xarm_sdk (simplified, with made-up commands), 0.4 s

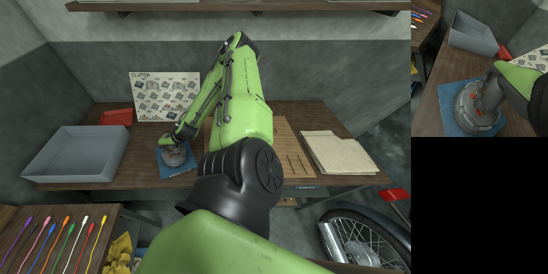R 384 -317 94, 0 8 -100, 100 -1 0, 2, tips 17 33 106, 19 55 108, 6 45 65, -10 42 58. Base. Head -66 52. Camera 81 -69 670, 25 -56 -79, -91 -41 0
arm.set_servo_cartesian([384.0, -316.7, 94.0, 179.8, -4.7, 89.2])
arm.set_gripper_position(15)
arm.move_thumb(17.1, 33.1, 105.6)
arm.move_index(19.5, 54.9, 108.2)
arm.move_middle(6.4, 44.7, 64.9)
arm.move_ring(-9.8, 41.9, 57.9)
base.move(0.0, 0.0, 0.0)
head.move(-66.0, 52.1)

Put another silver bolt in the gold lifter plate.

arm.set_servo_cartesian([383.5, -315.9, 91.9, 180.0, -5.2, 90.2])
arm.set_gripper_position(16)
arm.move_thumb(16.8, 32.0, 105.7)
arm.move_index(19.6, 55.3, 107.9)
arm.move_middle(6.5, 44.7, 65.0)
arm.move_ring(-9.8, 42.8, 57.8)
